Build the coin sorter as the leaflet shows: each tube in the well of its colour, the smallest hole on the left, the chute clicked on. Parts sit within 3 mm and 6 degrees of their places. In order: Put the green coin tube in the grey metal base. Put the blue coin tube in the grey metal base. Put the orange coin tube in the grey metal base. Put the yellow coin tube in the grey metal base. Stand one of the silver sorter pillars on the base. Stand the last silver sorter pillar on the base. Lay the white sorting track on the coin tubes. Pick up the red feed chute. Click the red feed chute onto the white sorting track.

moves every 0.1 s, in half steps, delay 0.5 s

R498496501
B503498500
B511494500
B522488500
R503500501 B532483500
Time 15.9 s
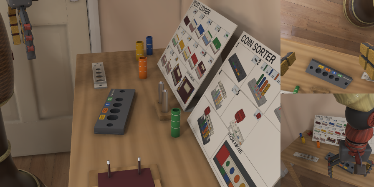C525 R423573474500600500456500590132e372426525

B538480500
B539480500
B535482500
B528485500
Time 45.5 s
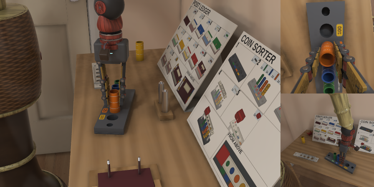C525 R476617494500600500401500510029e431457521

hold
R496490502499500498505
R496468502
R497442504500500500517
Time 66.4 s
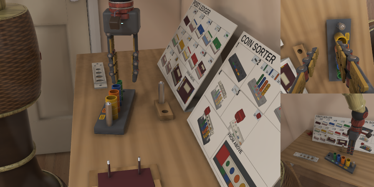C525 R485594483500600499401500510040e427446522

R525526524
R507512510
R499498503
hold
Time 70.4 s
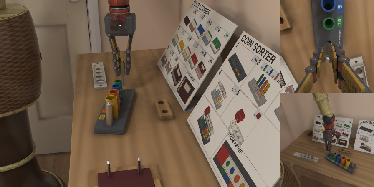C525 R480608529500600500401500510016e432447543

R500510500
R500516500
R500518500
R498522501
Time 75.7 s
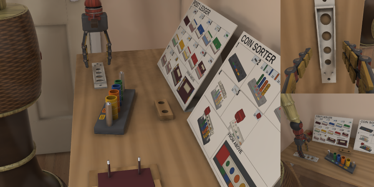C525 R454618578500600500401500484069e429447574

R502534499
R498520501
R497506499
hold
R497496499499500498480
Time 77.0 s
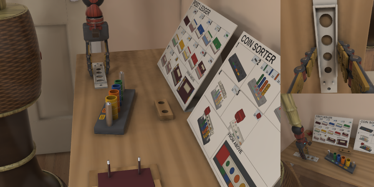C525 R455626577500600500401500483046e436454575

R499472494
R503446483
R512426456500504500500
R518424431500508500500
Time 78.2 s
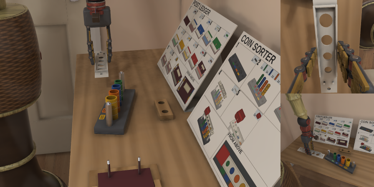C525 R460608560501600501401501489045e425440561

R532474390496512502500
R532480390497510499500
R532492390498510501500
R531504397497510499500
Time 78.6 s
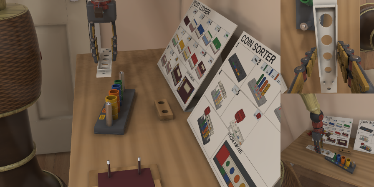C525 R467599539500600501400500496045e421436549

R523522423497508499500
R513532452497506499500
R504524480
hold
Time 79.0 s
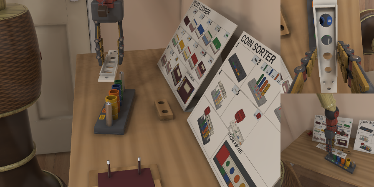C525 R473594520500600501400500503045e421437538

R498496501
hold
hold
hold
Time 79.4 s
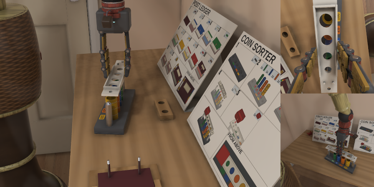C525 R478597501500600501400500509045e425443529

R489500501
R481502502
R484506503
R492506502
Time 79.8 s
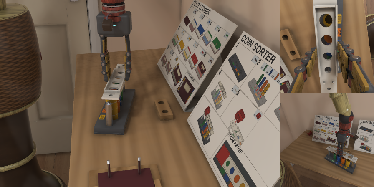C525 R479600500500600500401500510045e426444528

R498512501
R498516501
R498514501
R498508501
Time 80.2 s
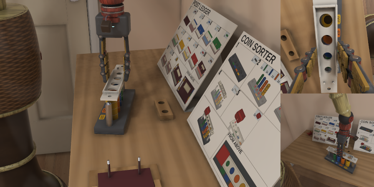C525 R478600500500600500401500510045e425444528

hold
hold
hold
R498500501500500500510
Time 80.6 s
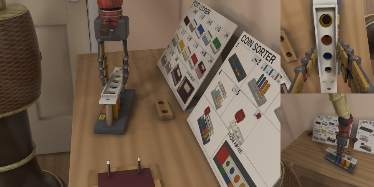C525 R477603500500600500401500510045e427446527

R498500501500500500508
hold
hold
hold
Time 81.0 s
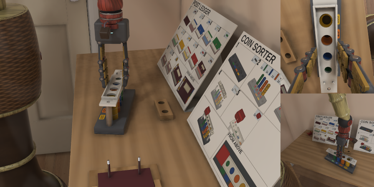C525 R477605500500600500401500510045e427447527

hold
R496490502502500499523
R495470509
R492450521
R485446556497502499500
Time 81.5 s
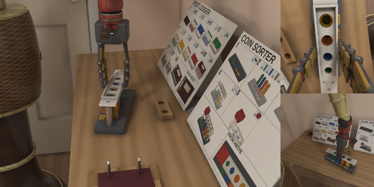C525 R477605500500600500401500510053e427447527

R477458591498506501500
R476472613500506500500
R482480617502506499500
R485488618503506501500
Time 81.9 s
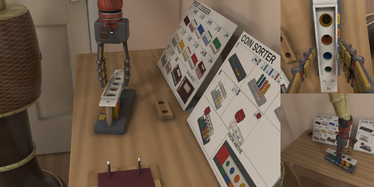C525 R477603500500600501401500510053e426446527

R490492618503508501500
R495496620503508501500
R503496618502506499500
R510498619503506501500
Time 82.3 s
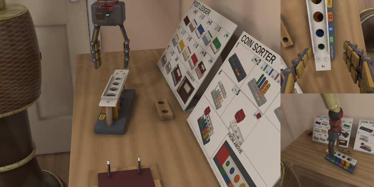C525 R473595516500600499401501513076e421437538

R516500618503508501500
R525504617502508499500
R530504614502508499500
R538506613502508499500
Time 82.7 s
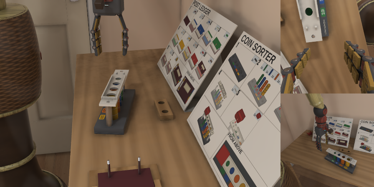C525 R472593540500600499402500518076e419433551

R546508611503508501500
R552510606504506500500
R560512602504506498500
R566512597504508498500
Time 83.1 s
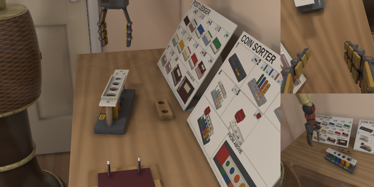C525 R475594564500600499403500523076e422434564

R571514594502508499500
R577516587502508499500
R582516585502508499500
R586518579502508499500
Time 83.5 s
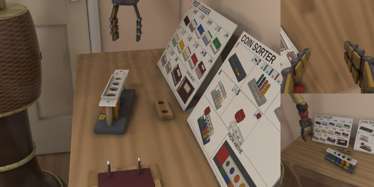C525 R484596586499600499404500528076e427439576

R590520572501506497500
R592524567503506496500
R593526564503506496500
R595532559502506499500
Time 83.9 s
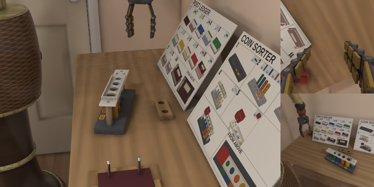C525 R499599605499600499406500534076e435448587

R592536554501506497500
R571542537
R546538522503502496500
R520524508
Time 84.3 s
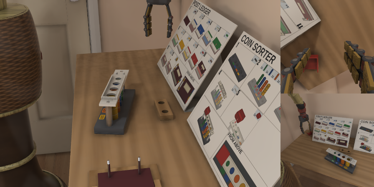C525 R514603619499600499407500538076e445461595

hold
hold
hold
hold
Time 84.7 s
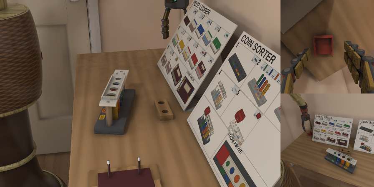C525 R535612632499600499409500542076e455479601

hold
R498518496500502500500
R497540495500502500486
R497554495
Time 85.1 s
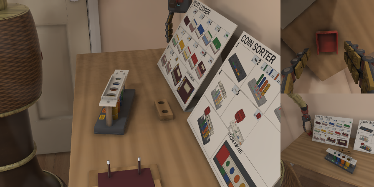C525 R537615633500600500409500542076e456484602

R499546498
R499524498
R496506497
hold
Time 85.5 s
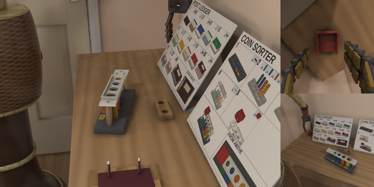C525 R537616633500600500409500542076e457485602

R496496497500500500474
hold
hold
hold
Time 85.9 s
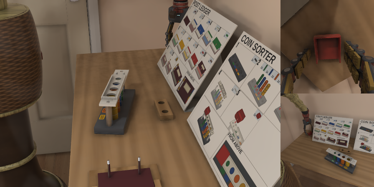C525 R537626633500600500410500543075e458492602

hold
hold
hold
hold
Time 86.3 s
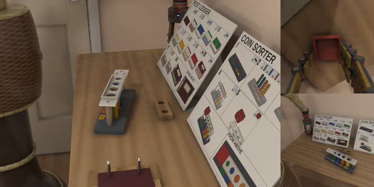C525 R537626633500600500410500543054e458492602

hold
hold
R496496497
hold
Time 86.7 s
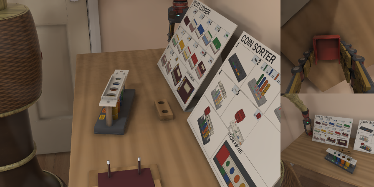C525 R537626633500600500410500543053e458492602

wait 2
R487472495500506500500
R472450487500514500500
R445434473500530500500
R418440457500546500500
R404448446500558500500
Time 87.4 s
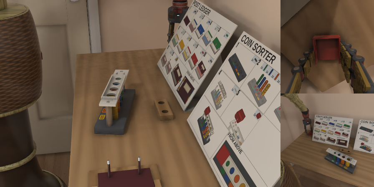C525 R537626632500600500410500543053e458491602

R404456442499562503500
R406464436500566504500
R407468431500568504500
R411468425499570503500
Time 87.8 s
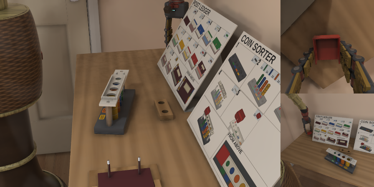C525 R532618630500600500415500552053e455481601

R415468419499570503500
R422470415499570503500
R429474412499572503500
R436476408499572503500
